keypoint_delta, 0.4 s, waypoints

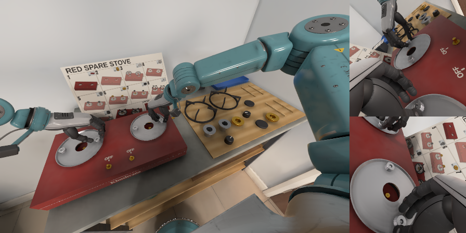R -60 360 337, 6 100 5, -92 4 39, 21, tips 15 29 124, 24 65 125, 6 65 125. L -288 354 241, 11 99 5, -78 11 -61, 21, tips 14 -29 124, 24 -65 125, 6 -64 125. Base. Head -23 46. Camera 1277, 0 72 70, 100 0 0

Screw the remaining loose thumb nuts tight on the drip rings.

R500500501496500501504500497t500500500i500500500m500500500 L501499500517499492479502510t499500499i500501500m500500500 B500500500 E501500
